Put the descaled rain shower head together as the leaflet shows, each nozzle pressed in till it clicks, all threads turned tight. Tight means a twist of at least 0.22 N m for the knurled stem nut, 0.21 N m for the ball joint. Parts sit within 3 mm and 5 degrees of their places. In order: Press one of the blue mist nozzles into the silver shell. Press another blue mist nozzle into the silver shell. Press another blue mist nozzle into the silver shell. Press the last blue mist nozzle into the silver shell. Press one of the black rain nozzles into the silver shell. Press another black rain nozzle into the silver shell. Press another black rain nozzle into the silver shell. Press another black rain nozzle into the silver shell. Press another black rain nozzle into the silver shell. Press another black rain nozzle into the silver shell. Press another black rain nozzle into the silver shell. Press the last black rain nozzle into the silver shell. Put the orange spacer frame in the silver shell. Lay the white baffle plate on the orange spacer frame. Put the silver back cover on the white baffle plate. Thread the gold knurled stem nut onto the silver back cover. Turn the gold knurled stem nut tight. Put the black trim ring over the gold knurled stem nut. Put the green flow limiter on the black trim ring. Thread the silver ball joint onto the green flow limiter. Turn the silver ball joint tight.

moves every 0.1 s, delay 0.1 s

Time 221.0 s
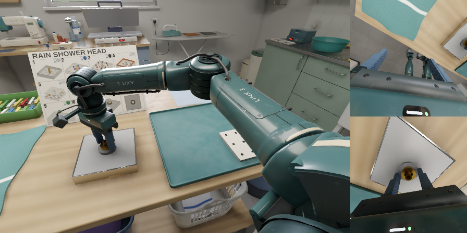C536 R445600341500600501410499544046e519538333 L386552282500600500583500556110e378516209 E465536

R500500500500442500500
R500500500501442500500
R500500500501442500500
R500500500500442500500
R500500500500443500500
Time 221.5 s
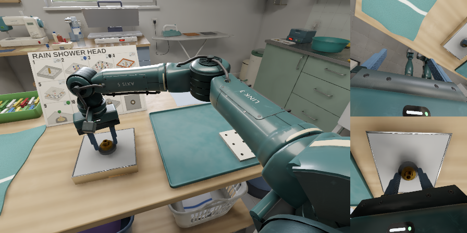C536 R445599341500600502416501445046e519540333 L386552282500600500583500556110e378516210 E465536

R500501500500442500500e500498500
R500501500500442499500
R500500500500442500500
R500500500500442500500
R500499500500443500500
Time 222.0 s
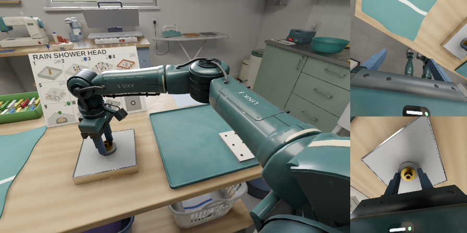C536 R445601341500600501505501400046e519541333 L386553282500600500583500556110e378517209 E465536

R500500500500442500500
R500500500500442500500
R500500500500442500500
R500500500500443500500
R500500500500442500500
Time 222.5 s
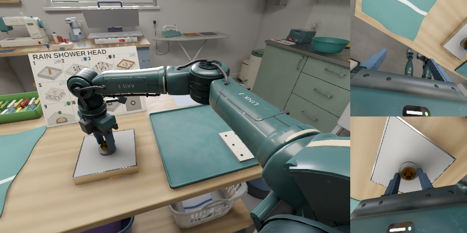C536 R445600341500600501588500453046e519542333 L386553282500600500583500556110e378517209 E465536

R500500500500443500500
R500500500500442500500
R500501500500446500460
R500500500500465500460
R500500500500486500460
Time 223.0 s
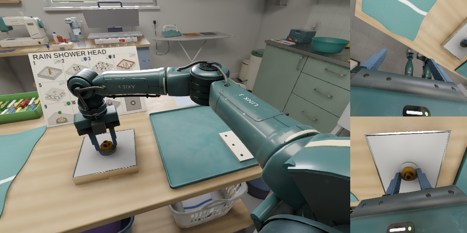C536 R445601341500600501588499548038e519543333 L386553282500600500583500556110e378517209 E465536

R500499500500498500490
R500499500500500500490
R500499500500500500490
hold
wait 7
R500499499501525500500
